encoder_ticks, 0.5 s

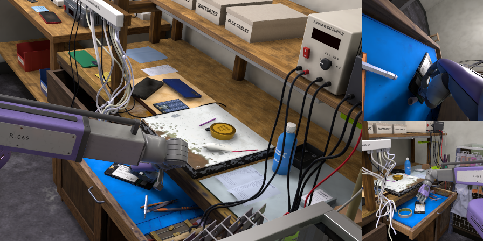R joints -26 76 128 43 -96 -155, 481 363 8, 7 46 -88, -98 20 3, 0, tips 18 46 100, 19 57 102, 7 32 71, -8 28 65, -17 31 56. Torso joints 496. Camera 773 -899 934, -14 87 -48, 97 21 10
1750,2916,128,2534,961,286,0,18,46,100,19,57,102,7,32,71,-8,28,65,-17,31,56,496

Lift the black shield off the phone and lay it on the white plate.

1750,2921,126,2534,958,289,0,17,44,104,20,53,103,6,36,86,-9,31,78,-18,32,70,496
